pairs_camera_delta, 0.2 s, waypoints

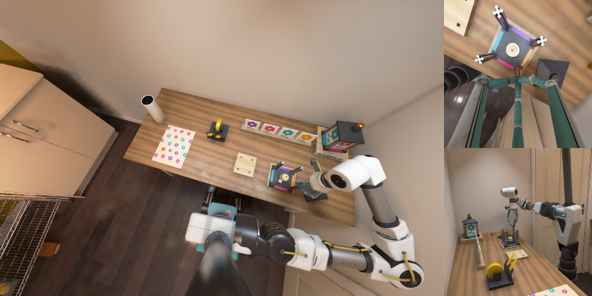R 390 190 731, 1 36 93, 96 27 -11, 0, tips 0 -4 199, 4 4 199, -5 3 199. Base. Camera 1750, 0 -36 -93

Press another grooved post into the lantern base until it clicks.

position x=+1 y=+5 z=+12 rotation rx=-0.4 ry=-0.1 rz=+0.0 grip=+3 thumb thumb_x=+0 thumb_y=+10 thumb_z=-3 index index_x=-13 index_y=-9 index_z=-4 middle middle_x=+12 middle_y=-7 middle_z=-4 | base forward=+0 left=+0 turn_left=+0.0
